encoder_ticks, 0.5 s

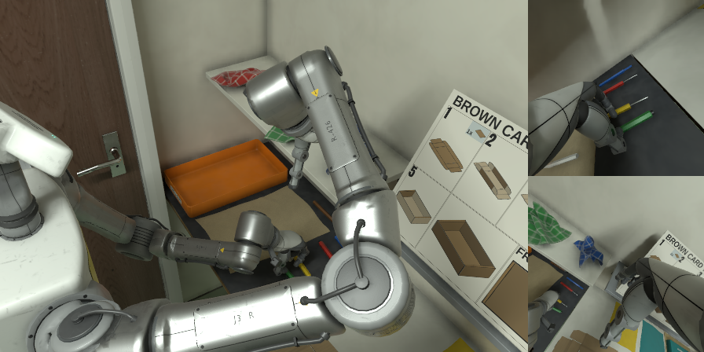R joints 101 56 -55 102 -100 99 -114, 567 -94 498, 0 0 -100, 100 0 0, 104, tips 9 -10 133, 25 112 135, 7 113 135, -11 113 131. L joints 28 13 -45 102 -2 -92 58, 614 55 35, 0 1 -100, -99 -10 0, 11, tips 17 -32 122, 18 -70 124, 7 -47 80, -11 -44 71. Torso joints 737. Base. Camera 96 -694 1108, 39 67 -64, 86 -51 -1
3193,2689,1421,3208,908,3169,746,104,9,-10,133,25,112,135,7,113,135,-11,113,131,2369,2193,1541,3208,2021,1006,2707,11,17,-32,122,18,-70,124,7,-47,80,-11,-44,71,737,0,0,2048

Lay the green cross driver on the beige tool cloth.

3192,2690,1421,3209,908,3168,747,104,9,-10,133,25,112,135,7,113,135,-11,113,131,2359,2185,1524,3166,2006,1049,2729,11,17,-31,122,18,-70,123,7,-47,80,-11,-44,71,738,0,0,2048
